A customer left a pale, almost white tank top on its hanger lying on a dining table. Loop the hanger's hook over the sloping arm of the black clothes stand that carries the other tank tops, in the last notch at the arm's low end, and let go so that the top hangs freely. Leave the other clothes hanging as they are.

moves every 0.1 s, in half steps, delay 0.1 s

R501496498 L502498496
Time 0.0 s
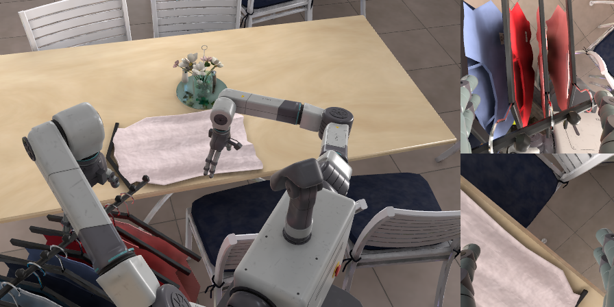C547 R517880595500600500451500413126t500425646i512574647m488574647e610819583 L444744436500600500549500587126t500575645i512426647m488426647e486728362

R496498503502498501500t500503501i500498501m500498501
R490502510504494500500t500514504i500489503m500489503
R482506520508490502500t500504500i500496500m500496500
R474508531510486503500t500501499i500498499m500498499
R464514544514482503500t500498497i500500498m500500498
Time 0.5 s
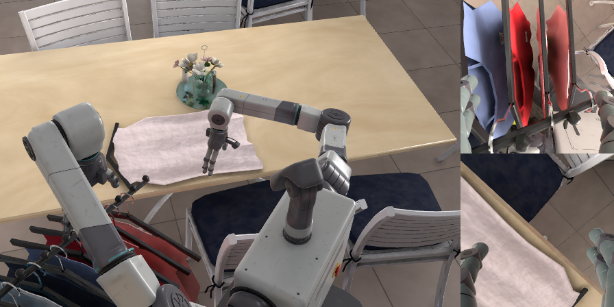C547 R514881599499600504456503410117t500433647i512567648m488567648e608820583 L444744436500600500549500587126t500575645i512426647m488426647e486728363

R456516551516480504500t500501499i500498499m500498499
R453518554518478505500t500503499i500497499m500497499
R453518557519476506500t500504500i500496500m500496500
R453518557519476506500t500504500i500496500m500496500
R452518558518476505500t500503500i500495500m500495500
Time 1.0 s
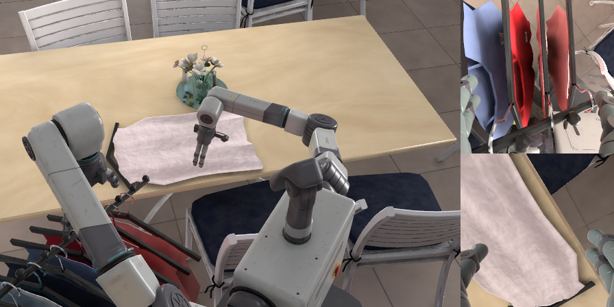C547 R501887615493598518476516404111t500435646i512564647m488564647e598827583 L444744436500600500549500587126t500575645i512426647m488426647e486728362

R452518558518476505500t500503500i500495500m500495500
R453518557519476506500t500503500i500495500m500495500
R452518558519476506500t500508500i500495500m500495500
R452518558519476506500t500503500i500495500m500495500
R452520558519476506500t500507500i500495500m500495500
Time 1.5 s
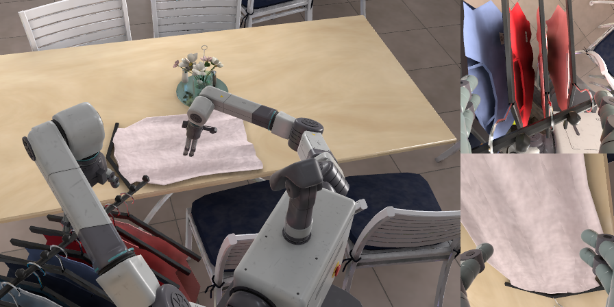C547 R488893632484594531496530405097t500442646i512556647m488556647e587831582 L444744436500600500549500587126t500575645i512426647m488426647e486728362

R451520560519476506500t500502500i500495500m500495500
R453518557519476506500t500507500i500495500m500495500
R454518559519476506500t500502500i500495500m500495500
R458514552517478507500t500507500i500495500m500495500
R465512543515482506500t500502500i500495500m500495500
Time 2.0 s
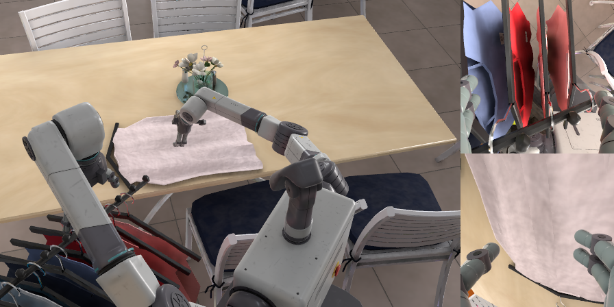C547 R474899649472587540516546413084t500448646i512549647m488549647e574833580 L444744436500600500549500587126t500575645i512426647m488426647e486728362

R474508531511488504500t500507500i500495500m500495500
R483504523510492503500t500502500i500495500m500495500
R492500511505494503500t500502500
Rt500502500
R501496498t500503500
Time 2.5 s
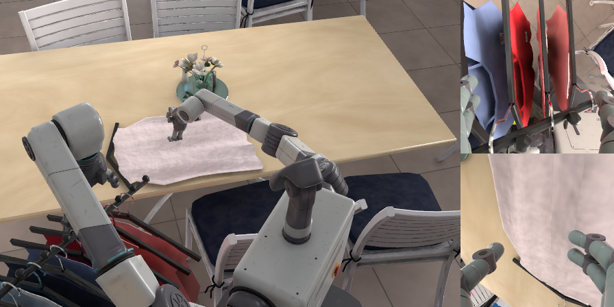C547 R469901656466583544523553418072t500453646i512542647m488542647e565834577 L444744436500600500549500587126t500575645i512426647m488426647e486728362

Rt500504500
Rt500506500i500494500m500494500
Rt500501500i500499500m500499500
Ri500501500m500501500
R502492496
hold
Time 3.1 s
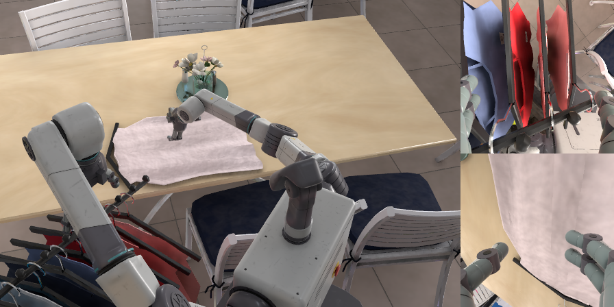C547 R469902656465583544523553418065t500458646i512540647m488540647e565834577 L444744436500600500549500587126t500575645i512426647m488426647e486728362

R502494496
hold
hold
R500506496
R499520493
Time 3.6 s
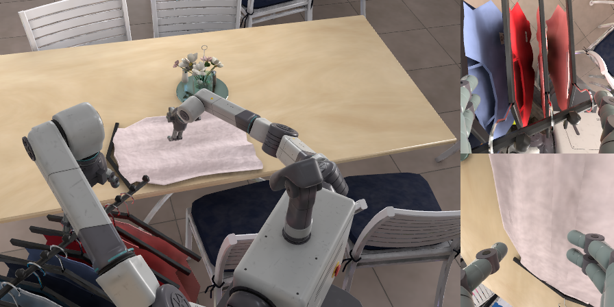C547 R469901656465583544523553418067t500457646i512541647m488542647e566834577 L444744436500600500549500587126t500575645i512426647m488426647e486728362

R499534490
R497542489
R497538489
R499528493
R501520494
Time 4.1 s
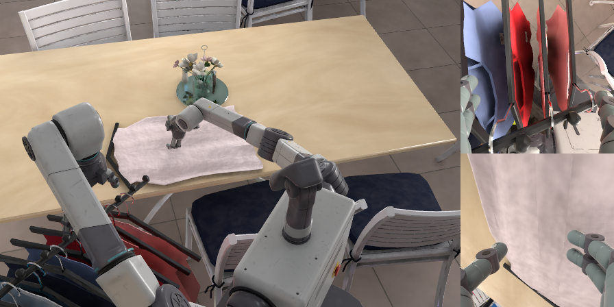C547 R468911654465583544523553418067t500457646i512542647m488542647e562836575 L444744436500600500549500587126t500575645i512426647m488426647e486728362

R503516495
R508512498
R514508499
R529506497501500498500
R545504497499500497500
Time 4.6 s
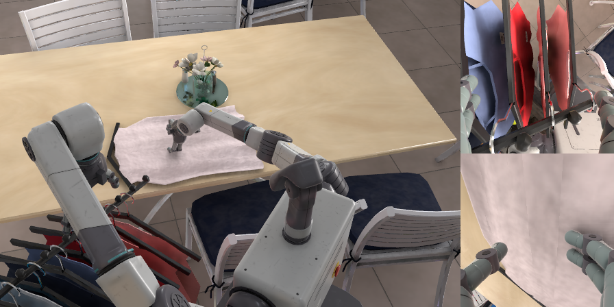C547 R469916653465583544523553418066t500457646i512538646m488542647e561838574 L444744435500600500549500587126t500575645i512426647m488426647e486728362

R563502498497500496500i500505501
R579502497495500497500i500507501
R593502496495500497500
R598502496495500497500i500508501
R602502496494500494500i500509501
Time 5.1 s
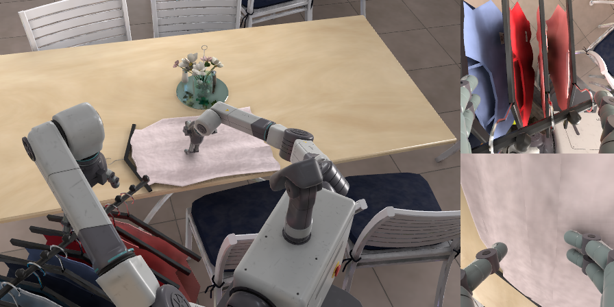C547 R489916652468585541524549416066t500457646i512538646m488542647e580839578 L444744436500600500549500587126t500575645i512426647m488426647e486728362

R605504496494502494500
R603504495493502496500i500508500
R603504495493500496500
R603504495494500494500
R605506496494500494500i500509501
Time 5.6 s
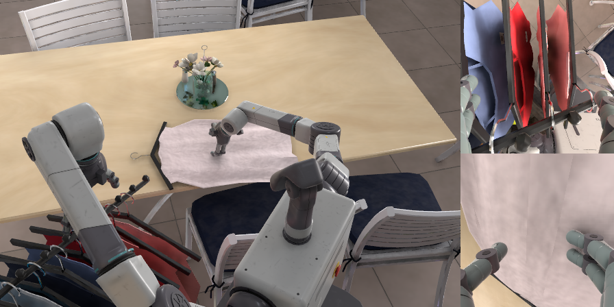C547 R515916651471589536524543413067t500457646i512540646m488542647e603832580 L444744436500600500549500587126t500575645i512426647m488426647e486728362

R603506495494500494500
R601506494494500494500i500509501
R597506493496500495500
R591506495495500497500
R577506496495500497500i500509501
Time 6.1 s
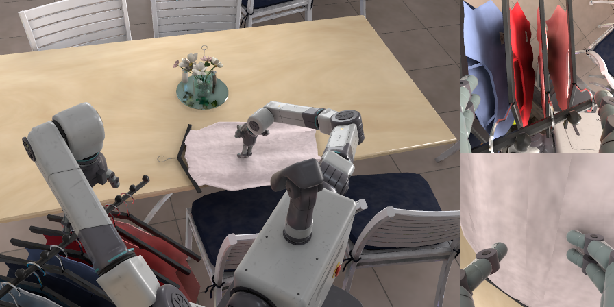C547 R541917650475591532525538411067t500457646i512541646m488542647e619818580 L444744436500600500549500587126t500575645i512426647m488426647e486728363

R564504496497500496500i500510501
R544500494
R532494495i500504500m500499500
R519482494t500501500
R506468494t500502500i500499500m500497500
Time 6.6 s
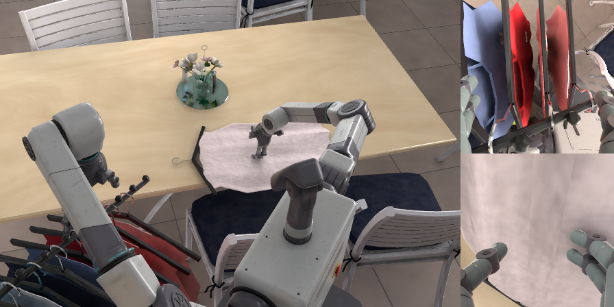C547 R554916649477593530525535410069t500457646i512545647m488541647e623807580 L444744436500600500549500587126t500575645i512426647m488426647e486728363

R487456491498500499500t500503500i500496500
R468458483495500497500t500505500i500493500m500495500
R441476475492500493500t500505500i500496500
R418496467489500492500t500505500i500495500m500495500
R404506466487502491500t500505500i500495500m500495500
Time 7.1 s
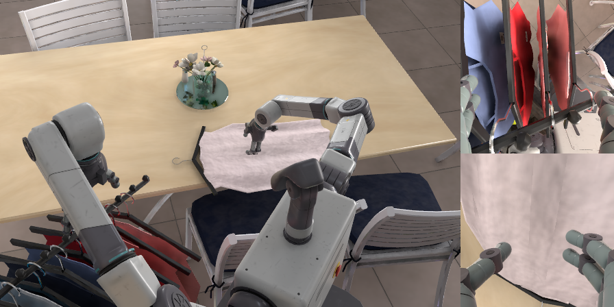C547 R545909645480595526527530409059t500462646i512540647m488536647e623805580 L444744435500600500549500587126t500575645i512426647m488426647e486728362

R400506466488502489500t500505500i500493500m500495500
R397504462488502489500t500506500m500495500
R396502462488502489500t500506500i500493500m500495500
R400502462488500489500t500506500m500495500
R397504460488500489500t500506500i500494500m500495500
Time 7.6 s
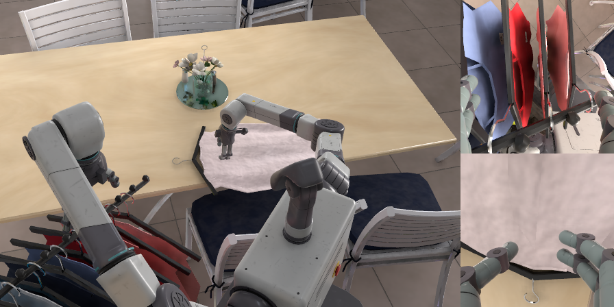C547 R518911636489599513527516405043t500471646i512531647m488529647e605830581 L444744436500600500549500587126t500575645i512426647m488426647e486728363

R405504465488502489500t500506500i500494500m500495500
R411502467489502492500t500506500i500494500m500495500
R425502471490500493500i500494500m500495500
R441502475494500494500i500494500m500495500
R461500483497500496500t500508497i500494498m500495498
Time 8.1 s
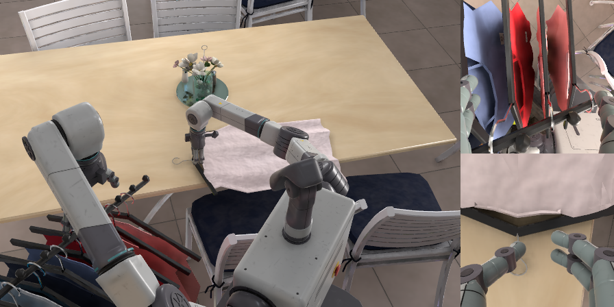C547 R493913628498600502528502404027t500479646i512523647m488522647e575837578 L444744436500600500549500587126t500575645i512426647m488426647e486728362

R476498489497500496500t500501500i500497500m500498500
R488496493t500499500i500499500
hold
hold
hold
hold
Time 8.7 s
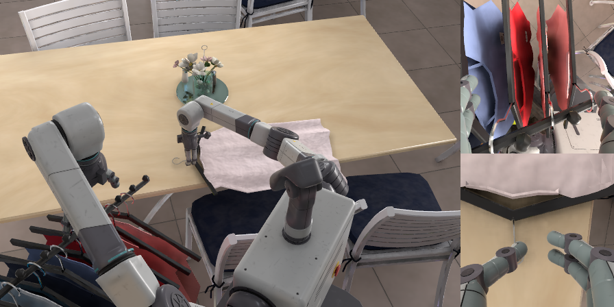C547 R489914626500600500528500404022t500480645i512519647m488520647e567836576 L444744436500600500549500587126t500575645i512426647m488426647e486728362

R500502504502504501500t500502500i500498500m500499500
R498506512504506502500t500507498i500494498m500495498
R496510520506510501500t500502500i500498500m500498500
R495514527508512502500t500510497i500492498m500492498
R495516527506512501500t500500501i500500501m500500501
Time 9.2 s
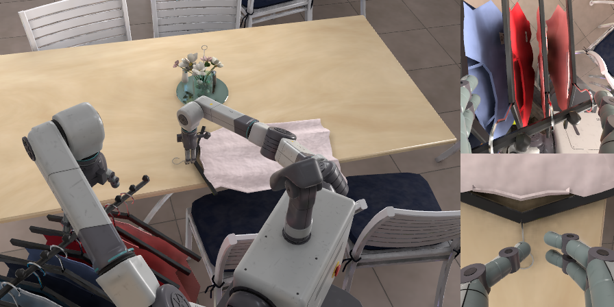C547 R488916630500600503522503402015t500484645i512516646m488517646e564836576 L444744436500600500549500587126t500575645i512426647m488426647e486728362

R497516523506510501500t500503499i500497499m500497499
R496518511t500512495i500490496m500490496
R500518504504502502500t500498501i500501501m500500501
R501520498502502501500
R504520497
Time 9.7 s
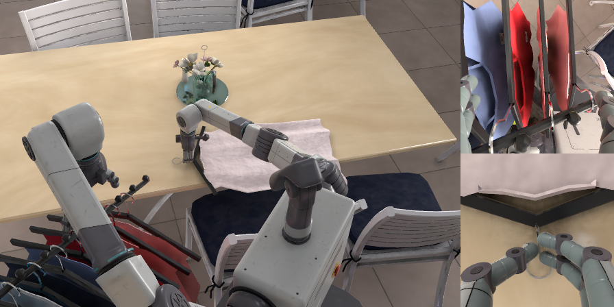C547 R487922635499600507516507402003t500490643i512510645m488511645e557835574 L444744436500600500549500587126t500575645i512426647m488426647e486728362

R502516496
R501512498
R503506499
hold
Ri500501500
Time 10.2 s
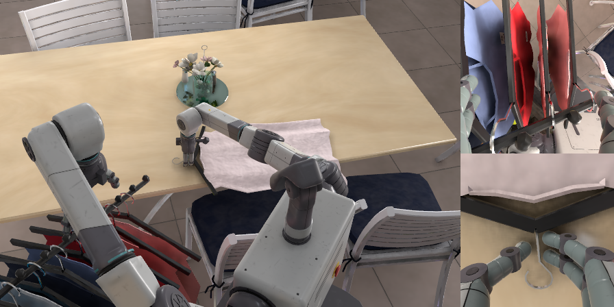C547 R487926635499600507515507401012t500485645i512514646m488514646e554835572 L444744435500600500549500587126t500575645i512426647m488426647e486728362

hold
hold
R504498497m500501501
R502496496t500502501i500499501m500498501
Rt500504500i500496500m500496500
Rt500505500m500495500
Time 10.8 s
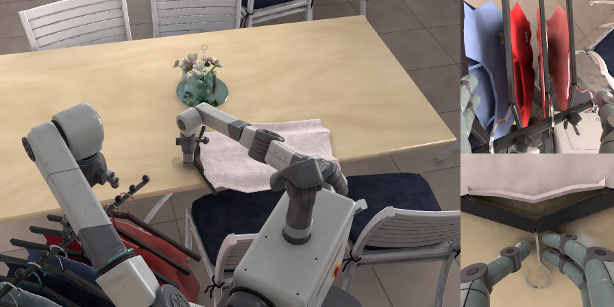C547 R487926635499600507516507401012t500485645i512514646m488514647e554835572 L444744436500600500549500587126t500575645i512426647m488426647e486728362

Rt500506500i500495500m500495500
Rt500505500i500496500m500495500
Rt500500499i500495500m500499500
Rt500502499i500499500m500499499
Rt500507497i500497498m500495498
Rt500512495i500494497m500492497
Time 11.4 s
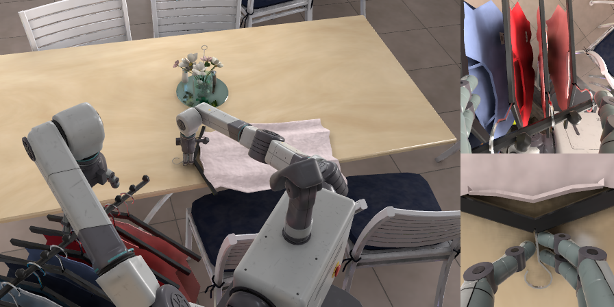C547 R487926635499600507515507401002t500490646i512508647m488509647e554836572 L444744436500600500549500587126t500575645i512426647m488426647e486728362

Rt500514494i500491496m500489496
Ri500490496
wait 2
R503476499500500504500t500511495i500491496m500491496
R503454499500500509500t500510495i500492496
R505424498498500512500t500509496i500492497m500492497
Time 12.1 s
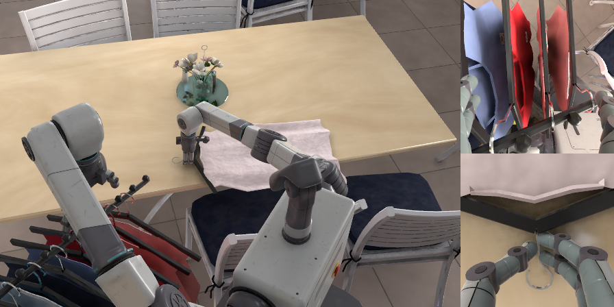C547 R486923635497600507515507401000t500492645i512508646m488508647e556836573 L444744436500600500549500587126t500575645i512426647m488426647e486728362

R506402497496500516500i500493497
R505390498497500519500m500493497
R504388497496500520500
R504388497496500520500t500508496e549486515
R504392497496500520500
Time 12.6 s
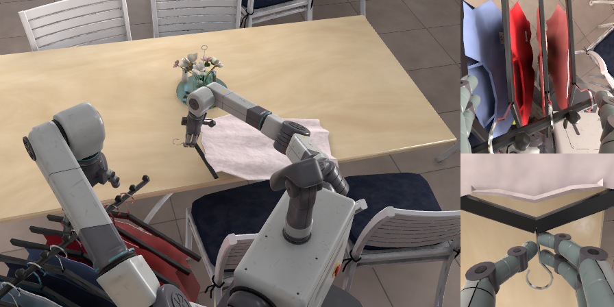C547 R487897635481598505514507401000t500492645i512508646m488508647e576833580 L444743436500600500549500587126t500575645i512426647m488426647e486728362

R504390497496500520500
R504392497496500520500
R503392499496500520500
R504390497496500520500
R504394497496500520500
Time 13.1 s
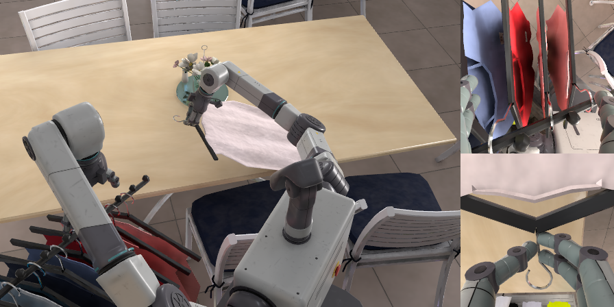C547 R487868635462593502513507401000t500492645i512508646m488508646e587828583 L444744436500600500549500587126t500575645i512426647m488426647e486728362

R504390497497500521500
R504390497497500523500
R504392497495500522500
R504392497495498522500
R504394497496498525500
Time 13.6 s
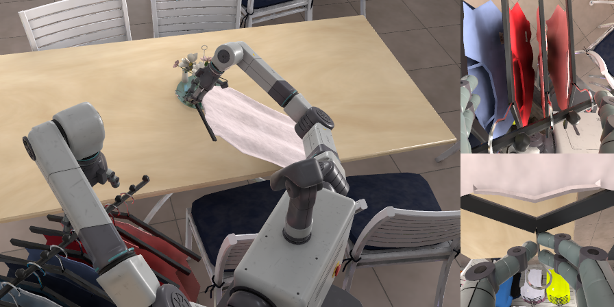C547 R488838635444583498511506401000t500492645i512508646m488508646e593822585 L444744436500600500549500587126t500575645i512426647m488426647e486728362

R504392497496500525500e499492502
R505394496496500525500e495494502
R503394495496500528500
R502392496494500531500
R504396497494500531500
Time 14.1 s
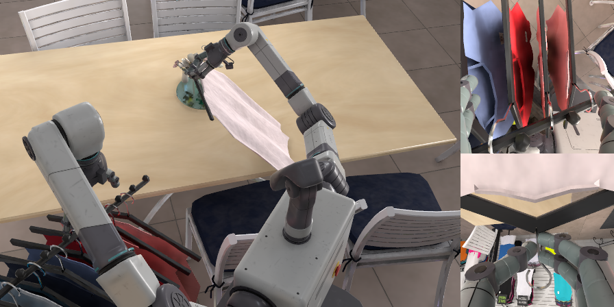C547 R488810635425566495510505401000t500492645i512508646m488508646e594819586 L444744436500600500549500587126t500575645i512426647m488426647e486728362

R504400497495500534500
R505406496495500534500
R503416495494500533500
R502428496495500534500
R502440496495500534500e485526494
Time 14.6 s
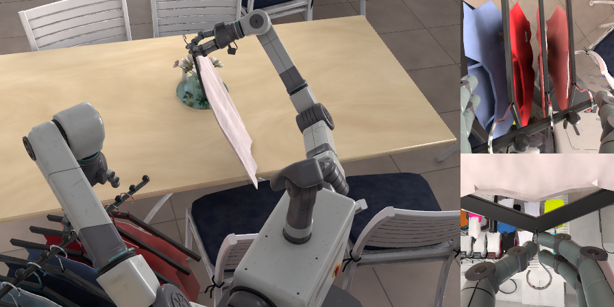C547 R488784635409540493509503400000t500492645i512508646m488508646e593818586 L444744436500600500549500587126t500575645i512426647m488426647e486728362

R502452496494500531500
R502466496495500527500
R504474497496500525500
R502478496497500523500
R501480494498500520500
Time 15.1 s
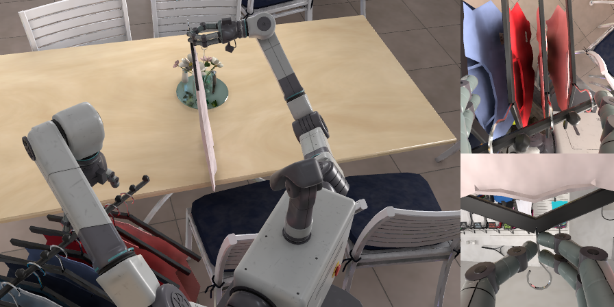C547 R488774635401514492509501400000t500492645i512508646m488508646e591826584 L444744436500600500549500587126t500575645i512426647m488426647e486728362

R500480491498498517500
R496480486497496514500
R494480481499496511500
R492480473499492506500
R488482464501490503500
